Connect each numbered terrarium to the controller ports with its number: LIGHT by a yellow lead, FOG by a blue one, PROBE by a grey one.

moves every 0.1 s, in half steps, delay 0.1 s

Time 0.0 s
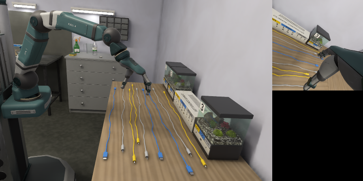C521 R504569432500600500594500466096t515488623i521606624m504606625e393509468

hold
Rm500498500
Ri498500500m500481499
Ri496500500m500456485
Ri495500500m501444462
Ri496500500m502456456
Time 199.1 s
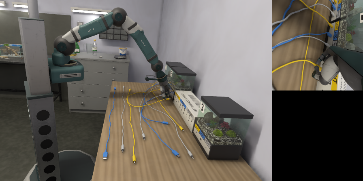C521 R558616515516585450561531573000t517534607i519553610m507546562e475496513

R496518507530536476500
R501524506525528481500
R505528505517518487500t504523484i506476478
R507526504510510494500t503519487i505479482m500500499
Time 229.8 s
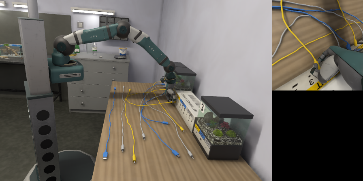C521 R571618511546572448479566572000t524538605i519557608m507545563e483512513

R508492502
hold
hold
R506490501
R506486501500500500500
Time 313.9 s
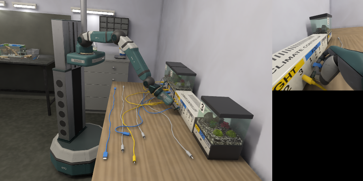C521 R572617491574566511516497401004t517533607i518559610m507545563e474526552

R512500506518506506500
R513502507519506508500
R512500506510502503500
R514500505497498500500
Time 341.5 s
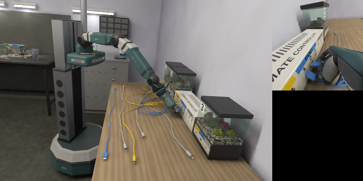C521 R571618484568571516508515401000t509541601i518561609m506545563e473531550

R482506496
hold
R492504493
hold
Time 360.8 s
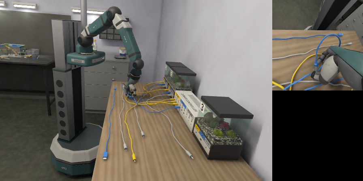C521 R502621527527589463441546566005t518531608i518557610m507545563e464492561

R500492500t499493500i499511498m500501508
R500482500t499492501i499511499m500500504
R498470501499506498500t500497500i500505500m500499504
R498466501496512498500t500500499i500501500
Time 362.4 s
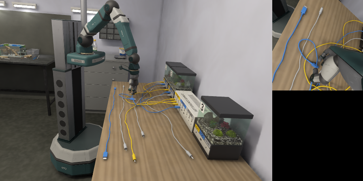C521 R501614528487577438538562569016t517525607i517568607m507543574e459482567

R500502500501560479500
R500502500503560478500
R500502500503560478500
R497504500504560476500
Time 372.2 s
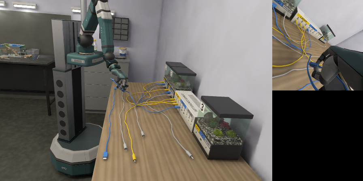C521 R485602511502597476577483438000t517534608i519552610m506545562e440473561

R499496498493490508500
R499498498
hold
hold
hold
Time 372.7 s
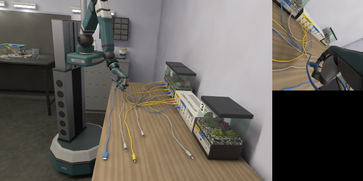C521 R485601510499596471581484444000t517534608i519552610m506545562e440472562

R500502487502502499500
R501502469502506499500
R503504442503510498500
R504504421505514496500
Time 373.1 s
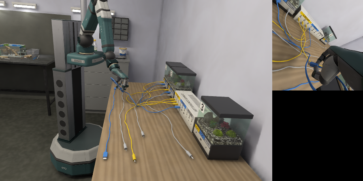C521 R485601506498596472579484441000t517534608i519552610m506545562e440472561

R503506409505516496500
R502506402505518496500
R504508401506518495500
R505508402507520492500
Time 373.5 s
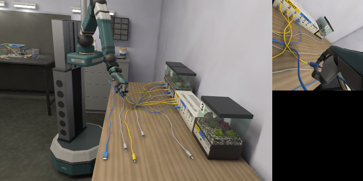C521 R486603486498597477571485431000t517534608i519552610m506545562e440478553

R508510405508526484500
R513514409512534476500
R515518412515540468500
R518520415517544464500
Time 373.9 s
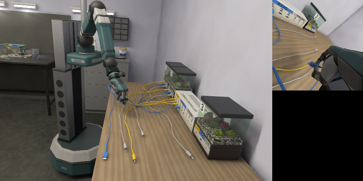C521 R489605467506599485552484416000t517534608i519552610m506545562e440487544

R518520415516546462500
R521520416515544461500
R521522416515544458500
R519524417515544458500
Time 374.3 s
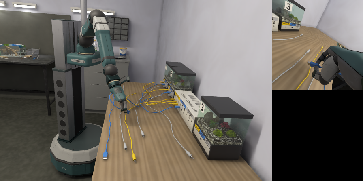C521 R495610449530595492518486403000t517534608i519552610m506545562e442500536

R519522420515542461500
R516520427513538462500
R511516446511528471500
R506510465505518481500
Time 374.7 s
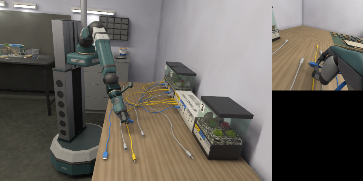C521 R500614433552585490486497401000t517534608i519552610m506545562e443515529

R504504482
R501500492499504496500
hold
hold
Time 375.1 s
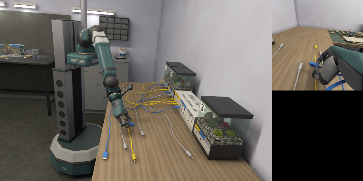C521 R501615429557581488480500402000t517534608i519552610m506545562e443521527

hold
hold
R512502506
R526504510500498497500
R548508519499496496500
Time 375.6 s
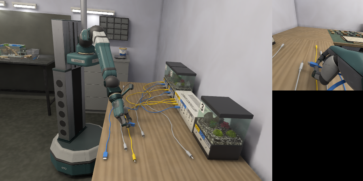C521 R503615430558581489480500402000t517534608i519552610m506545562e443521528

R564510527498494494500
R573514535498492494500
R569516537499492496500
R565518538500492497500
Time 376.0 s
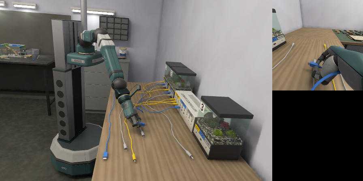C521 R516618436561579491485500401000t517534608i519552610m506545562e448525530

R561518539500492497500
R553518535499492498500
R546518530500492500500
R537518525500494500500
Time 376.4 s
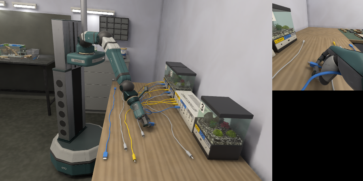C521 R528621444563578494491500400000t517534608i519552610m506545562e454528532

R533514520500494500500
R523510513
R515506509500498500500
R508502504
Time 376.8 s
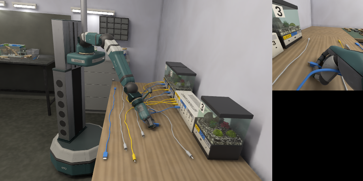C521 R534624447563578497495500400000t517534608i519552610m506545562e457532534

hold
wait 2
Rt503523484i506477479m500500501
R500500500t502512492i503492490m500500504
Rt500496497i499511497m500499509
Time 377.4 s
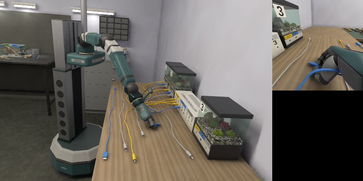C521 R534624448563578497495500400000t517534608i519552610m506545562e457533534

Rt500491499i498518498m500499507
R500494500t499489501i498518499
R498488501t499490502m500500502
R498478504t500496500i500503500m500500504
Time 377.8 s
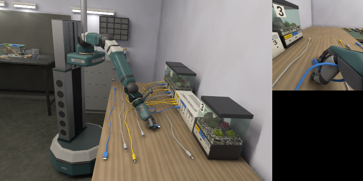C521 R534624448563578497495500400014t517527606i517567608m506544570e457533534

R496470508
R491472515t500501499
R487480523500502497500i500499500
R487490525
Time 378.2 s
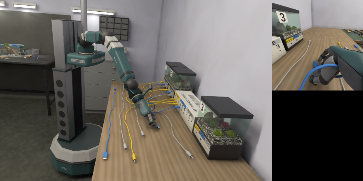C521 R533619449563578497495500400019t517523606i517571608m506544574e457526535

R489496521499500498500
R493500513
hold
hold
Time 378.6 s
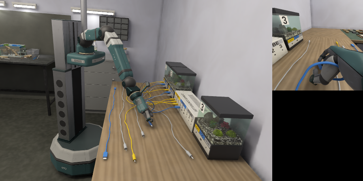C521 R531617453564577496495500400018t517524606i517570608m506544574e456520536

hold
hold
hold
R499490496
R498480491
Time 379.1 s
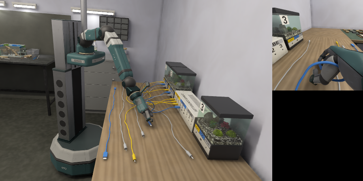C521 R531618454564577496495500400018t517524606i517570608m506544574e456520536

R495462484500502500500
R491450479500504500500
R481446482500504500500
R475448487500504500500
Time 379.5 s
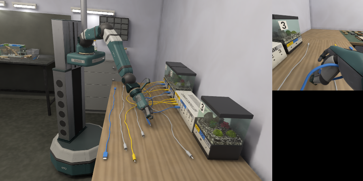C521 R530611450564577496493500400018t517524606i517570608m506544574e455516536

R477460493500504500500
R484474495
R490490497
R497496500
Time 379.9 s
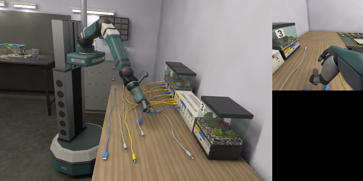C521 R525602448564576494491500400018t517524606i517570608m506544574e452509537

hold
hold
hold
hold
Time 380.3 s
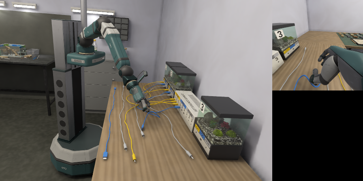C521 R525601448564577494491500400018t517524606i517570608m506544574e452508537

hold
R490500513500498503500t500502500i500498500
R478500530501496504500t501510497i502490496m500500498
R462500555502494509500t500503499i500496499m500500499
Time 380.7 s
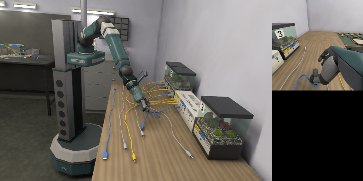C521 R524602449563577494491499400018t517524606i517570608m506544574e451507537

R448500576503492513500t501512496i502489495m500500498
R437500589502490516500t500498501i500500501m500500501
R434500597503488518500t501506499i501493498m500500499
R433502600503488518500t500494503i499506504m500500502
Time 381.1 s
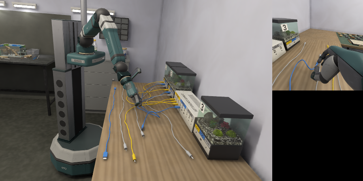C521 R513602464557582498496500400004t518533604i519560604m506544572e448495542

R432502601503488518500
R432502601505486519500
R433502600505486519500
R433502600505486516500
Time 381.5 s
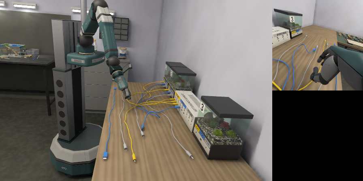C521 R498602485546589504505501400012t518528606i518566608m506544574e442482550

R433502600505486516500
R432502601505486516500
R433502600505486516500
R437504595505486516500
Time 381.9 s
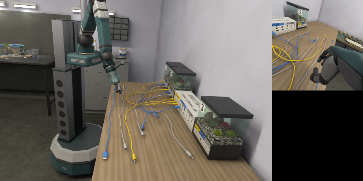C521 R482603506535593510514505401013t518527607i518566608m506544574e437473558

R442504585505488514500
R458502563504490512500
R473500541
R486502521502496503500
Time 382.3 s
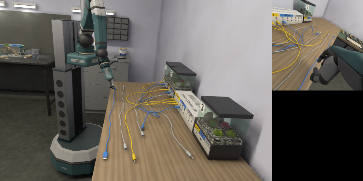C521 R470603524524596514522509403013t518527607i518566608m506544574e432467565

R496502508
hold
hold
hold
B498500497
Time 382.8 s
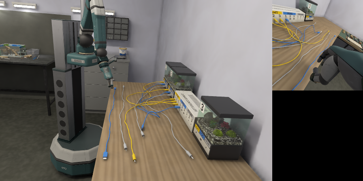C521 R468604527523596516523510403013t518527607i518566608m506544574e432466566

R500500500500500500500 B493500488
B485500474
R496498501 B477501460
B470501448
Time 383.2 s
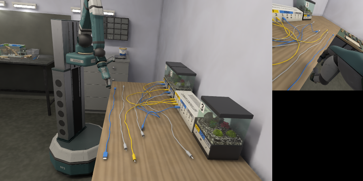C521 R462604525523596515520510403013t518527607i518566608m506544574e427466565

R497498500 B465502439
B461502431
R499500499 B458503426
B456503425
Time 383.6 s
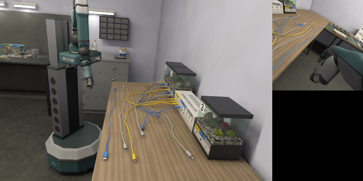C521 R433604519525596510502510401013t518527607i518566608m506544574e406466565

B456503425
B459503429
B462503434
B466502443
